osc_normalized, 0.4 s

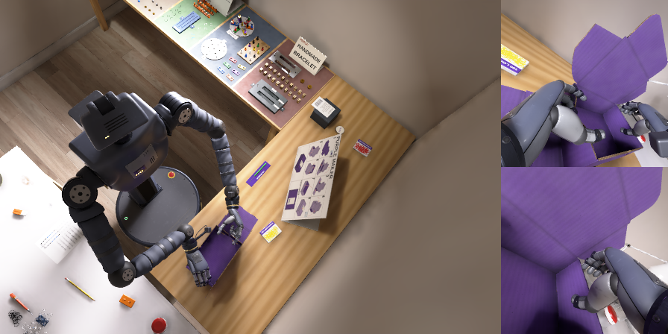R 541 -143 73, 40 -39 -83, 86 -16 49, 52, tips 15 14 124, 20 82 125, 4 80 125, -13 81 121, -28 83 109. L 507 57 66, 14 -98 -14, -99 -14 -1, 45, tips 27 -6 125, 20 -88 126, 6 -43 73, -10 -41 64, -21 -39 58. Base. Camera 630 -170 1683, -16 33 -93, 75 65 10

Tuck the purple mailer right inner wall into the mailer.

[-0.012, -0.032, -0.051, 0.032, 0.172, 0.185, -0.08, 0.000, 0.000, 0.000, -0.002, -0.009, 0.001, 0.000, 0.000, 0.000, 0.000, 0.000, 0.000, 0.000, 0.000, 0.000, 0.000, 0.000, 0.000, 0.000, 0.000, 0.000, -0.02, 0.000, 0.000, 0.000, 0.000, 0.000, 0.000, 0.000, 0.000, 0.000, 0.000, 0.000, 0.000, 0.000, 0.000, 0.000, 0.000, 0.000, 0.000]
